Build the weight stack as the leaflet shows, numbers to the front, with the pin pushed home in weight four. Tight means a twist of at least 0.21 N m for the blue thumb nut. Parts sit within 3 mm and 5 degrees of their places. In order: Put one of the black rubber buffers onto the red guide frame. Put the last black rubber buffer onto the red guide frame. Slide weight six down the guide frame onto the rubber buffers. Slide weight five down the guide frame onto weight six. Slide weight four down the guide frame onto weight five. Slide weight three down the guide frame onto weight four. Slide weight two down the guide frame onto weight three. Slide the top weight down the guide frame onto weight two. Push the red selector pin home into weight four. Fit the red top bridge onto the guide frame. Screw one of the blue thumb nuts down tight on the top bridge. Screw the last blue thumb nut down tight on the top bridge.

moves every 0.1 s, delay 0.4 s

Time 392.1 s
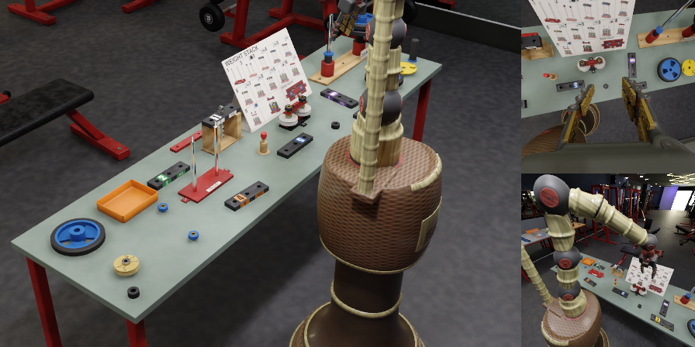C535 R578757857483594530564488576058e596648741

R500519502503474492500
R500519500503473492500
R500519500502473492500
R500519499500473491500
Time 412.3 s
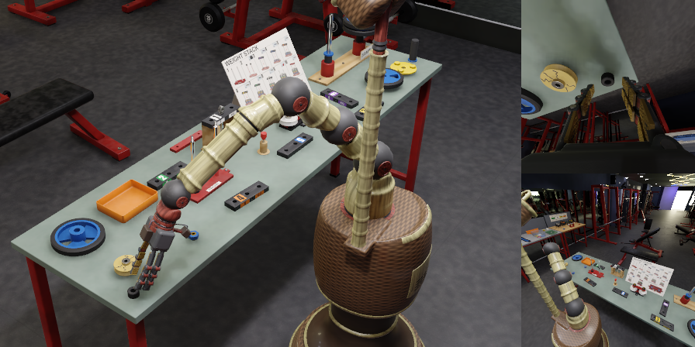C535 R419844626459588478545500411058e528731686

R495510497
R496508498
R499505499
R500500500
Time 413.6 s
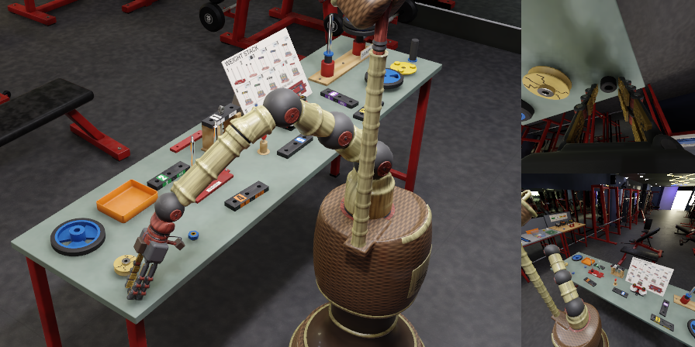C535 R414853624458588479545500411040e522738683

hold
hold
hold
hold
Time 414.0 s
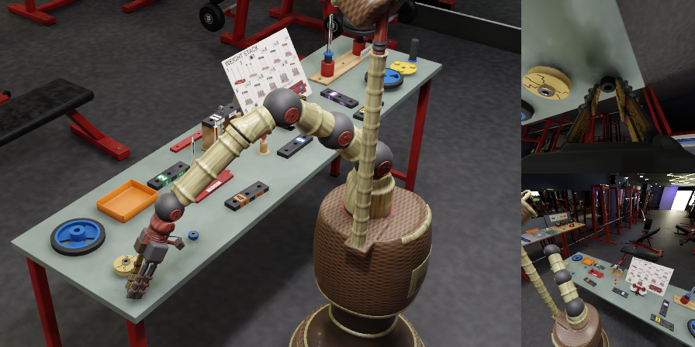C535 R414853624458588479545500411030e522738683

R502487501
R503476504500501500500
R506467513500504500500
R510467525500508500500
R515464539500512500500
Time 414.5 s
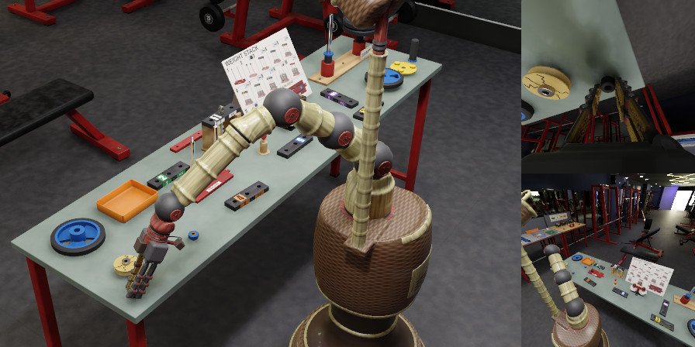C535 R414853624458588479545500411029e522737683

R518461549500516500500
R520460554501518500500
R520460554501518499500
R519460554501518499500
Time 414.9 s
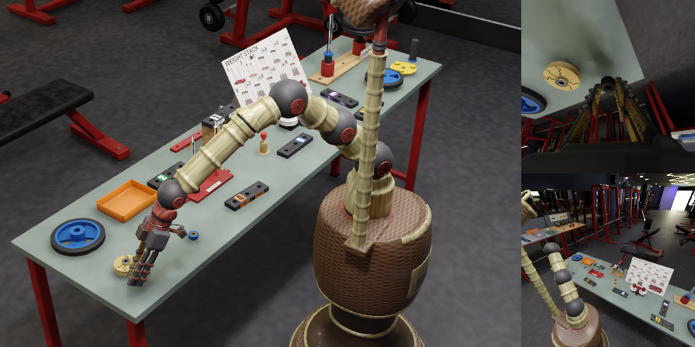C535 R416841631456588481538500408029e530727689

R519460553501518499500
R520460554501518500500
R520460554501518500500
R521461555501518500500
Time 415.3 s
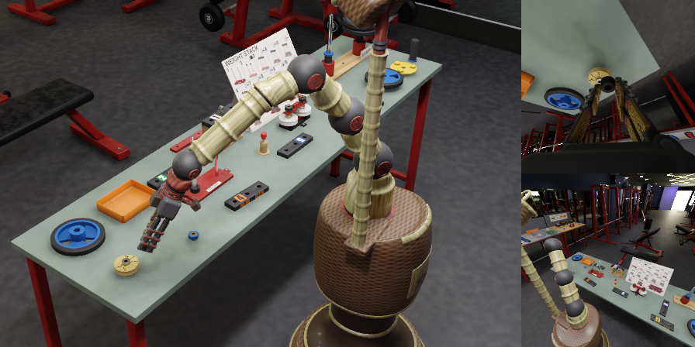C535 R424825653453588492515499401029e543715700

R521463556501518499500
R521466558501519499500
R521469559501519499500
R523474561501519500500
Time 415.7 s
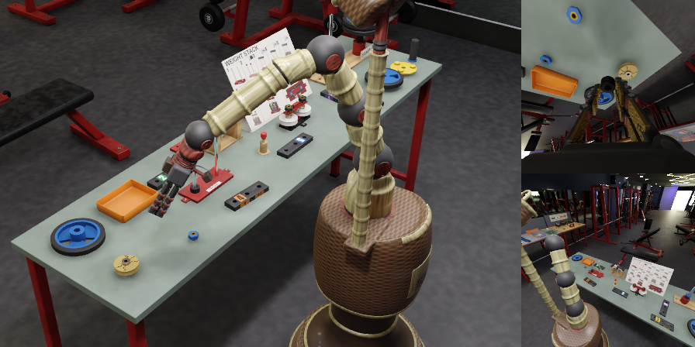C535 R432809675452588504490499400029e556706710

R524478562501519500500
R524483563501519499500
R524486564501518499500
R524490565501518500500
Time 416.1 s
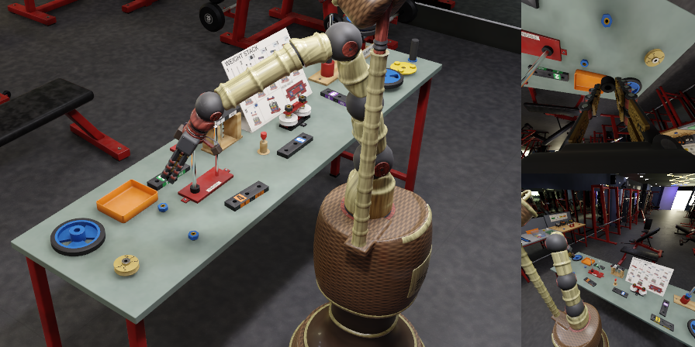C535 R441796699455588516465499406029e568702717

R525491565501518500500
R525492565501518499500
R525492565501518499500
R524492564501518500500
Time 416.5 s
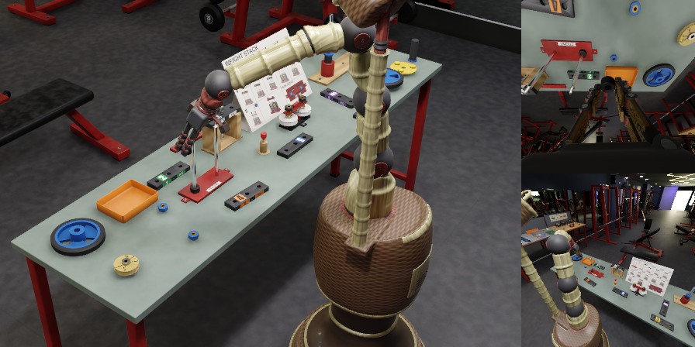C535 R450790724461588526443499418029e577699723

R523493561501517500500
R520496551501515500500
R515501539501511500500
R509508523501507500500
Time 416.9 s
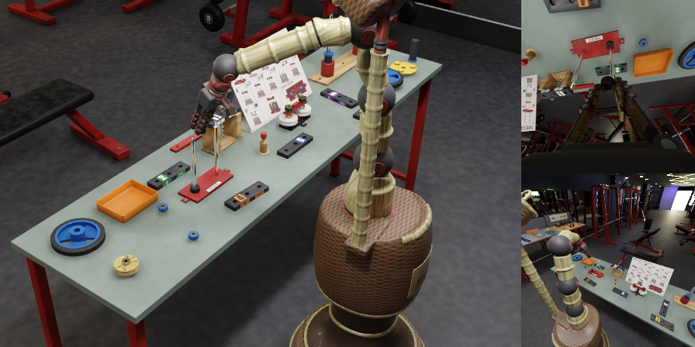C535 R460788751469588535424499435029e583698726

R505513512
R503510504
hold
R502498501500500500500
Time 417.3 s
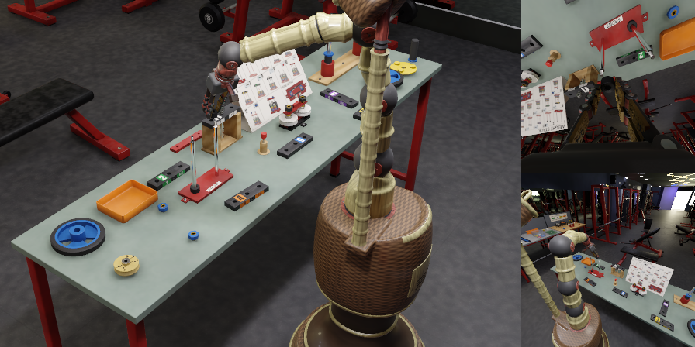C535 R467788770475588540413499450029e583698728

hold
hold
hold
hold
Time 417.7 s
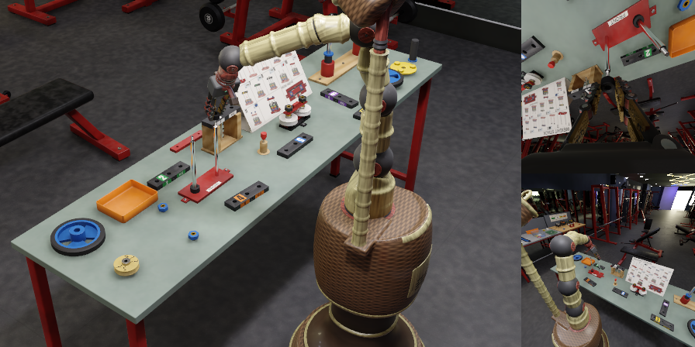C535 R467791772476588541413499451029e582699728

hold
hold
hold
R502505500
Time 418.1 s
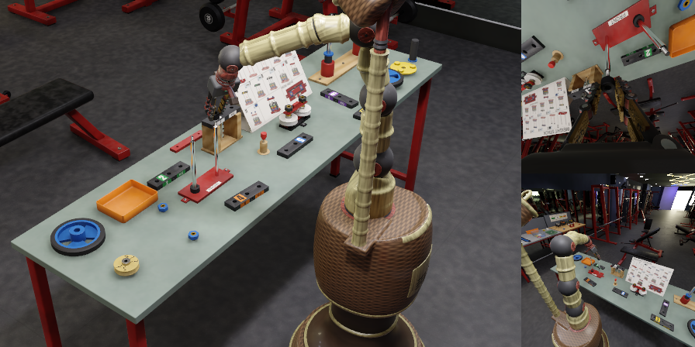C535 R467791772476588541413499451029e582699728

R502512500
R502517500
R501518500
R502519499
R502521500
R503530500
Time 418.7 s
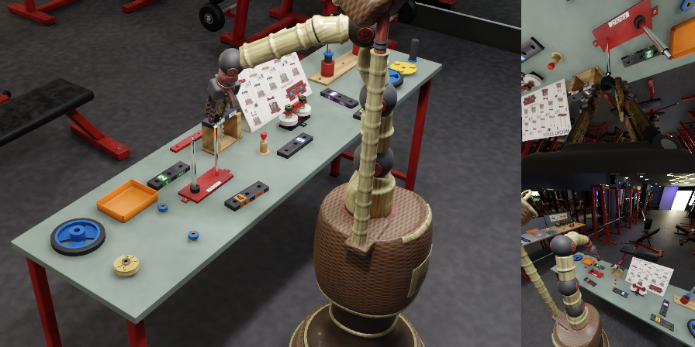C535 R467796772477588541413499451029e581699728

R502539501
R502546500
R502548500
R502549500500500500500
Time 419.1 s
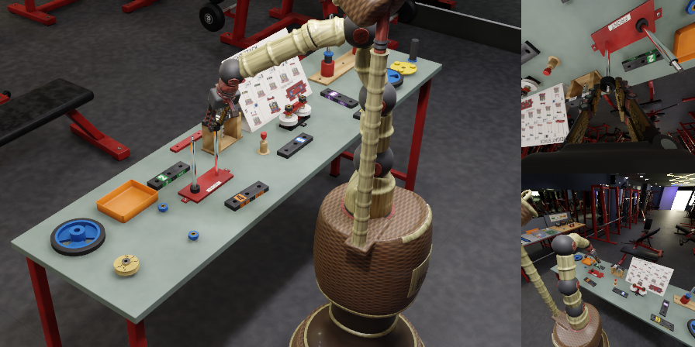C535 R467806772476588541413499451031e577700729

R503549500
R503548500
R503545500
R502536500
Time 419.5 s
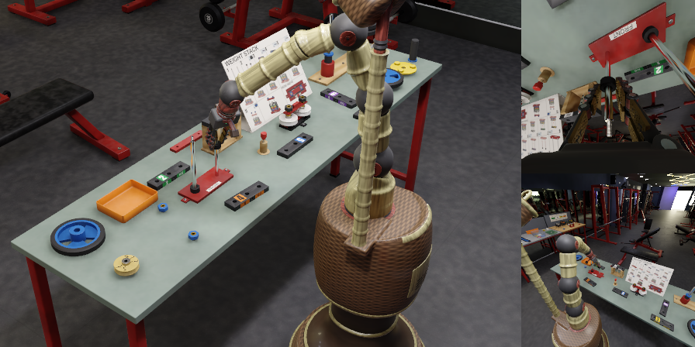C535 R467826772477588541413500451032e567703730

R502526500
R502517500
R502511500
R502505500
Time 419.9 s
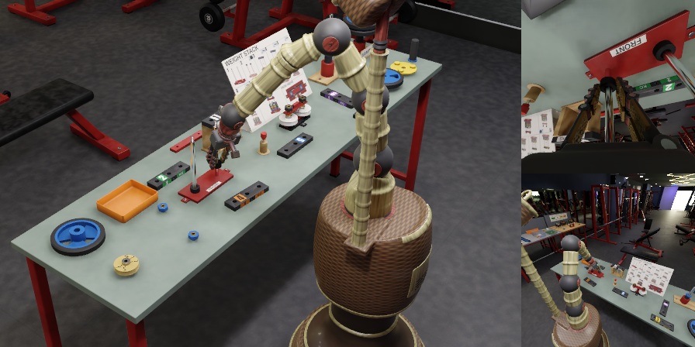C535 R467844771476588541413499451032e556709732

R502502500
hold
hold
R502499501500500500516
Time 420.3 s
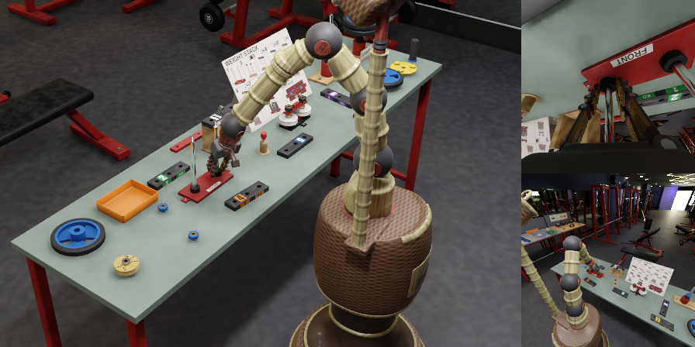C535 R467850771476588541413499451032e552711733

hold
hold
hold
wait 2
R501499500
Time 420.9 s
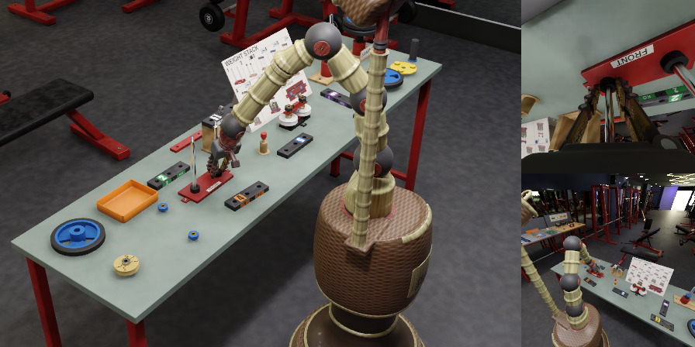C535 R467850771476588541413499451032e552711733

hold
R502497499
R504487495
R506474491500500500504
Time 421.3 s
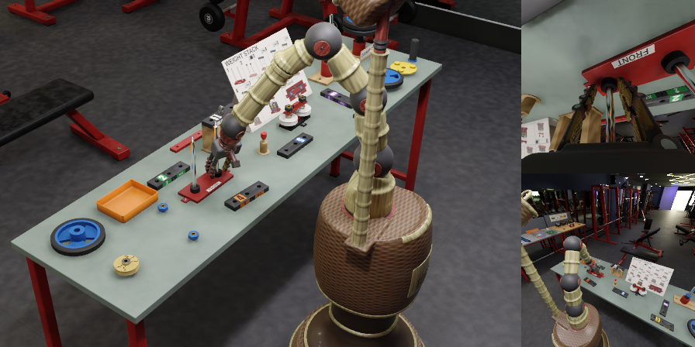C535 R467851772476588541413499451047e552711733

R506456490499500500500
R506444491498499499510
R503436495498498498500
R501434499497498498515
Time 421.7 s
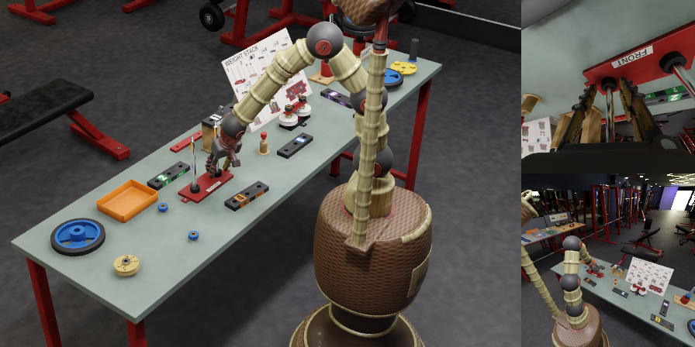C535 R468846770476588541413499451048e556709731

R499433501497498498500
R501432502496498498507
R505433506493497500500
R511435513490497502506
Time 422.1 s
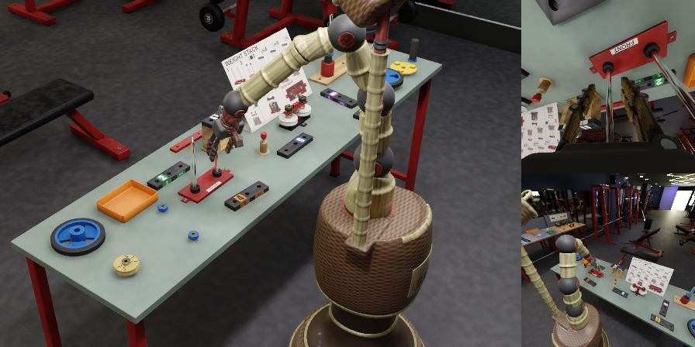C535 R470822767477589538414499449062e572702729

R520444525490496503500
R528454535492496503500
R535469544495497502500
R539481549497498501500
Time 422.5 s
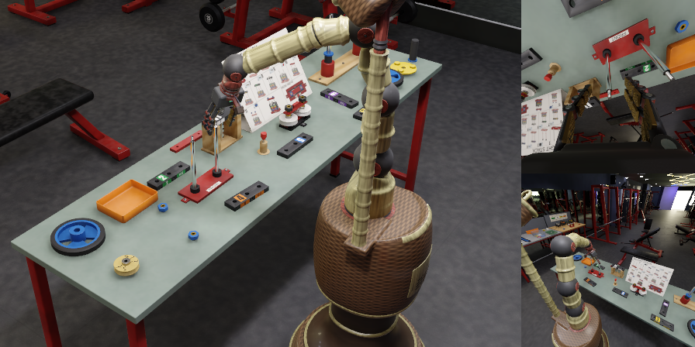C535 R472796769476593529416495446072e586699728

R541491552500498500500
R542496553502499499500
R543499552504499497500
R544499552505499496500
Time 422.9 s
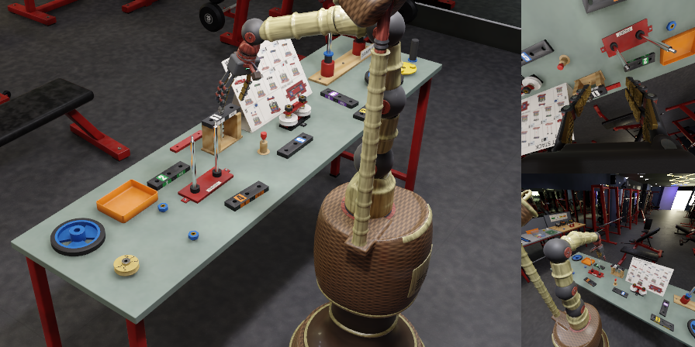C535 R485782786471594519419487443073e596698726

R544499553506499496500
R544499553506500496500
R543501553506500496500
R543503553506500496500
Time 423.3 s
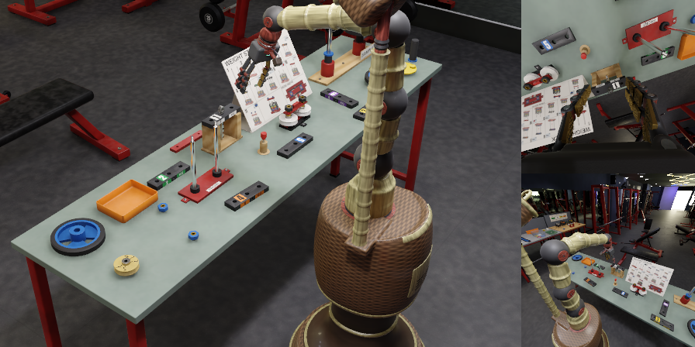C535 R502781807473594521421490440073e598698725

R543508552506500496500
R543512551506500496500
R542517550506500495500
R541521549507499495500
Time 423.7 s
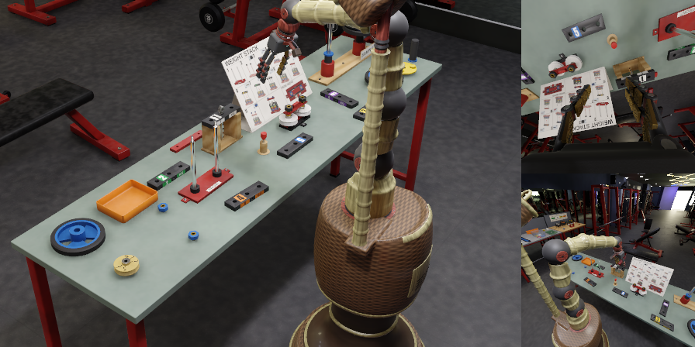C535 R519782829476593528421498439073e596698727

R539527548507499496500
R538531546506500496500
R537533544506500496500
R537535543506500496500
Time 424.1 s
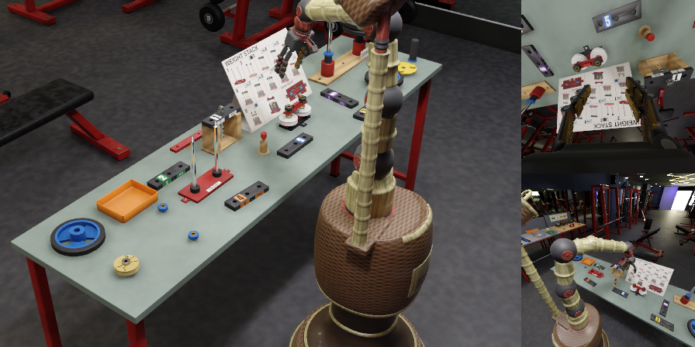C535 R536789849481592534422507438073e593699735

R536535543506499496500
R536535543505499496500
R536535543503500495500
R536536542501500495500
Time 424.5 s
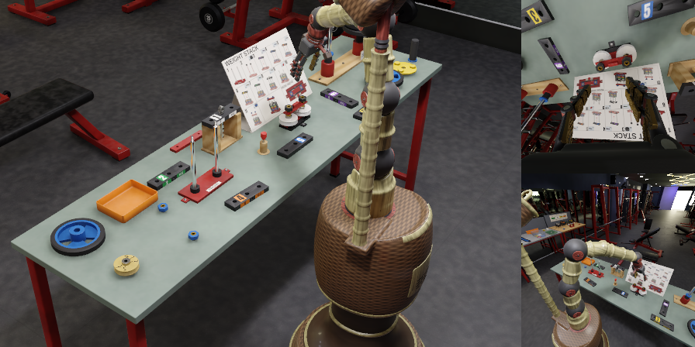C535 R551802868485590540423515438073e590701748

R535536542498499495500
R535536541495499495500
R535536541491499495500
R535535541487499495500
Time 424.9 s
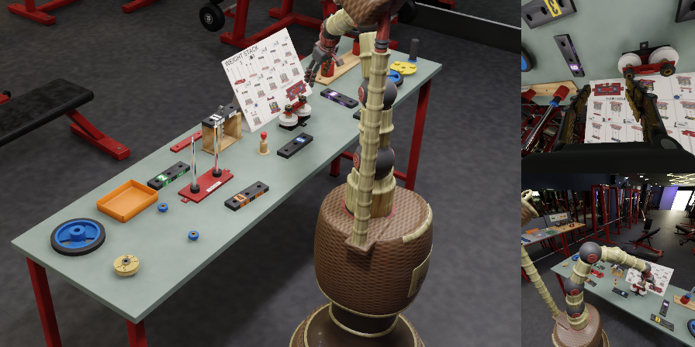C535 R566817886489590543425521437073e590707766

R534533539484498495500
R531531536483498495500
R525525528482499496500
R518517519482499497500
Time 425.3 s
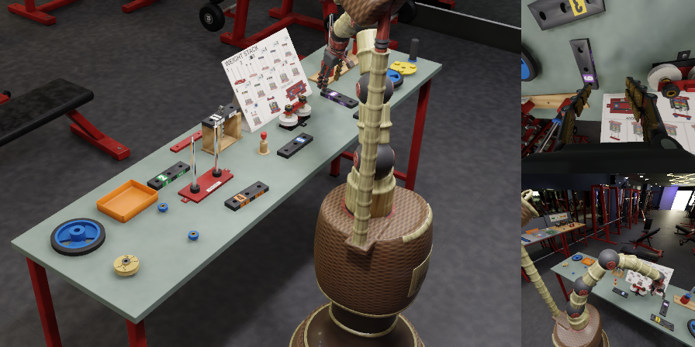C535 R580832904494595530428517433073e592719790

R510508509489500498500
R504502501496500499500
hold
hold
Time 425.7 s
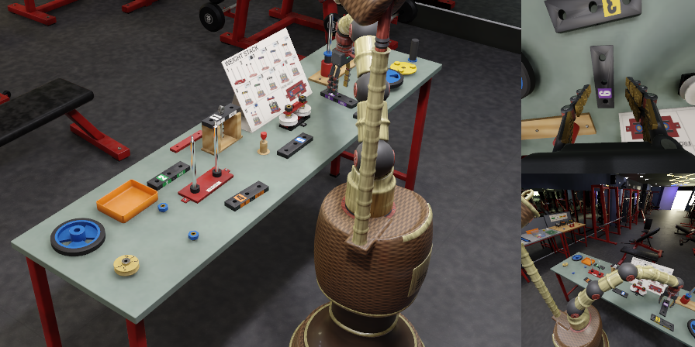C535 R591843917499600503430502428073e594741814

hold
hold
hold
hold
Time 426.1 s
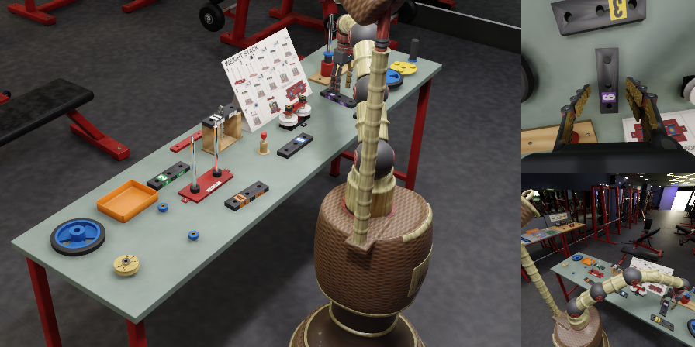C535 R592844917500600499430500428073e595745817

R499497497
R498497497
hold
hold
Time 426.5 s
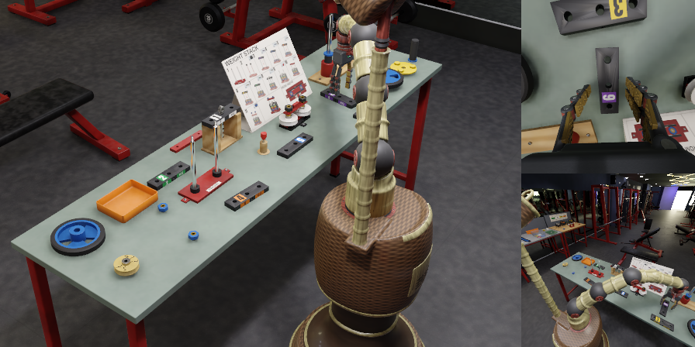C535 R592844917500600499430500428073e595745817

hold
R501506498500500500495
R502513497501500500490
R502517497
R501514498501501500486
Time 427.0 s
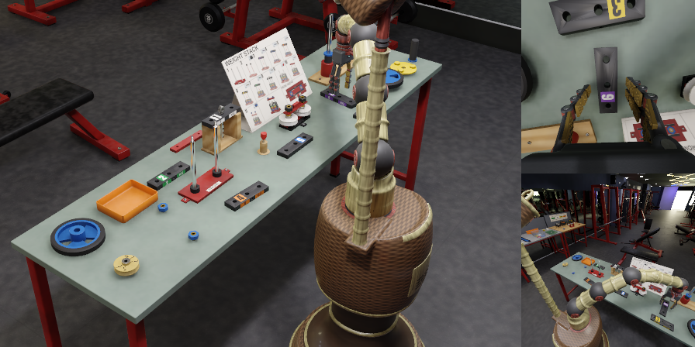C535 R591844917500600500430500428073e594744817

R500513498
R500511498
R500506498
hold
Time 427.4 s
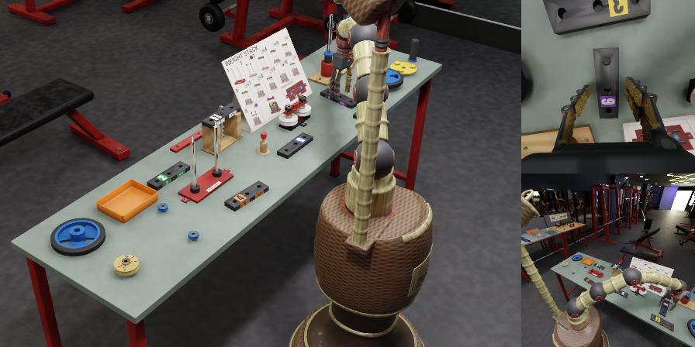C535 R592851917500600500430500429067e594746818

hold
R500497499500500500480
hold
hold
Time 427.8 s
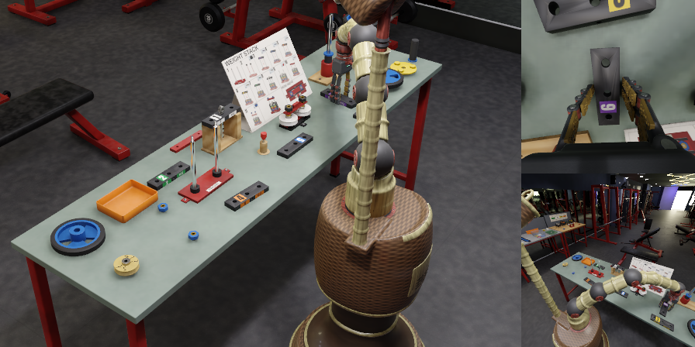C535 R592854917500600500430500429059e594747818

hold
hold
hold
hold
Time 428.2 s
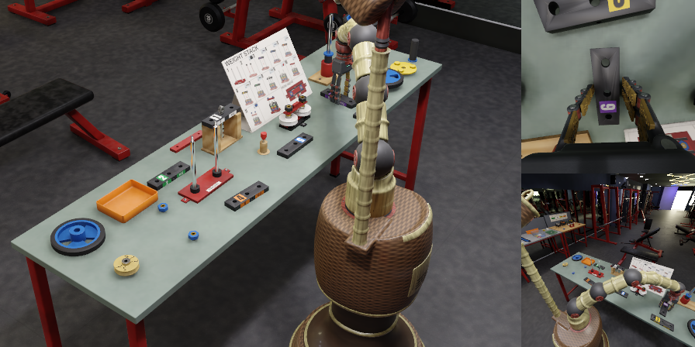C535 R591854917500600500430500429059e594747818

R500498498
hold
hold
hold
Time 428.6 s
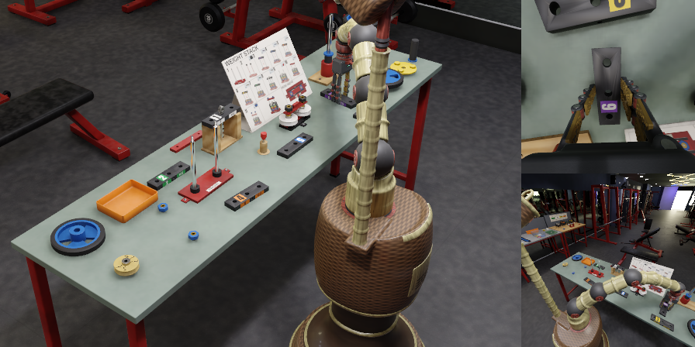C535 R592854917500600500430500429049e594747818

hold
R499488497500499501500
R497477495
R491465489501496500500
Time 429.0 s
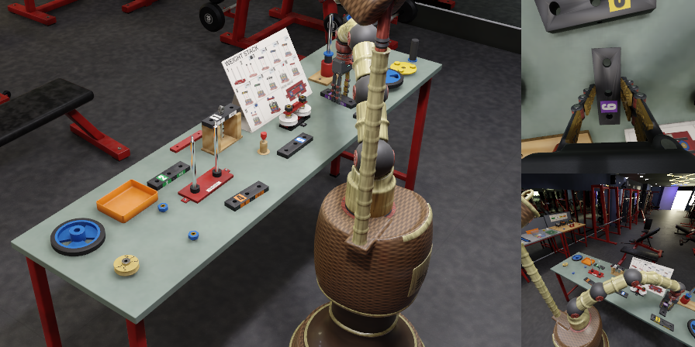C535 R592854917500600500430500429049e594747818

R483456479501493500500
R473455466500489500500
R466457459500487500500
R463459456500485500500
R462460456500485501500
